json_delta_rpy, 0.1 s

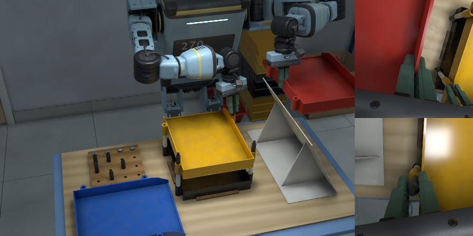R 409 33 187, 25 7 -97, 25 -97 0, 15. L 497 177 337, 26 0 -97, 0 -100 0, 3. Base. Camera 1759 -515 1240, -77 19 -60, 23 97 0

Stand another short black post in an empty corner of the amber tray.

{"right": {"position": {"x": 0.1, "y": 0.1, "z": -2.4}, "grip": 0.00}, "left": {"grip": 0.00}}
